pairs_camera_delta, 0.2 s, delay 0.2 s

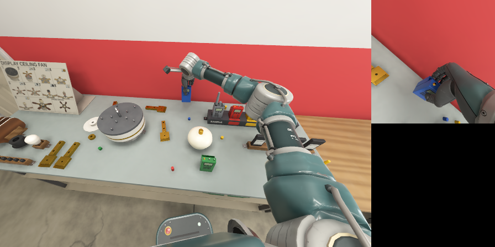R 0 -199 731, 0 64 77, -5 -77 64, 34, tips 16 21 124, 21 70 126, 4 70 126, -12 69 122, -27 88 110. Base. Head -9 50. Camera 1379, 0 -64 -77

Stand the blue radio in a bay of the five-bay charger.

position x=-1 y=-26 z=-42 rotation rx=-0.1 ry=+0.1 rz=-0.1 grip=-15 thumb thumb_x=+1 thumb_y=+28 thumb_z=-9 index index_x=+0 index_y=-17 index_z=-5 middle middle_x=+0 middle_y=-9 middle_z=-2 ring ring_x=+0 ring_y=-4 ring_z=-1 little little_x=+0 little_y=+1 little_z=+0 | base forward=+0 left=+0 turn_left=+0.0
